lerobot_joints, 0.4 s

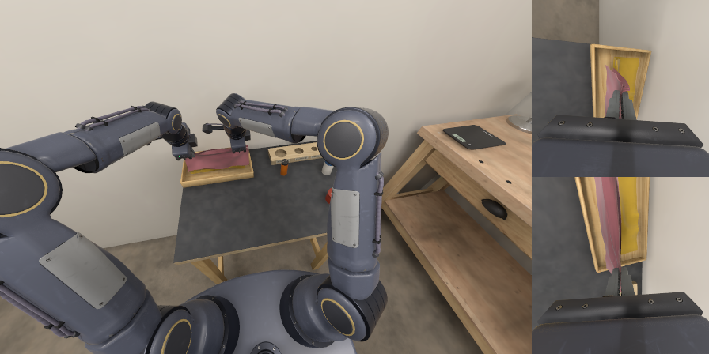R joints -25 41 9 73 -40 60 -45, 589 -1 162, 41 1 -91, 91 2 41, 3. L joints -11 27 2 85 -32 52 -64, 586 178 162, 41 1 -91, 91 2 41, 4. Torso joints 449. Base. Head -10 50. Camera 49 -13 618, 63 -11 -77, -17 -98 0
{"right_j1.pos": -25.5, "right_j2.pos": 41.2, "right_j3.pos": 8.6, "right_j4.pos": 73.3, "right_j5.pos": -40.1, "right_j6.pos": 59.9, "right_j7.pos": -45.3, "right_grip.pos": 3, "left_j1.pos": -11.3, "left_j2.pos": 27.0, "left_j3.pos": 1.6, "left_j4.pos": 84.8, "left_j5.pos": -31.8, "left_j6.pos": 51.8, "left_j7.pos": -64.0, "left_grip.pos": 3, "t1.pos": 448.8, "forward.pos": 0.0, "left.pos": 0.0, "turn_left.pos": 0.0, "pan.pos": -10.0, "tilt.pos": 50.0}

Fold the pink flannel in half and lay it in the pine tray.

{"right_j1.pos": -25.8, "right_j2.pos": 52.6, "right_j3.pos": 5.5, "right_j4.pos": 58.8, "right_j5.pos": -46.0, "right_j6.pos": 52.7, "right_j7.pos": -45.8, "right_grip.pos": 4, "left_j1.pos": -7.4, "left_j2.pos": 36.3, "left_j3.pos": 0.6, "left_j4.pos": 73.6, "left_j5.pos": -34.6, "left_j6.pos": 41.3, "left_j7.pos": -66.6, "left_grip.pos": 5, "t1.pos": 448.8, "forward.pos": 0.0, "left.pos": 0.1, "turn_left.pos": 0.0, "pan.pos": -9.8, "tilt.pos": 50.0}
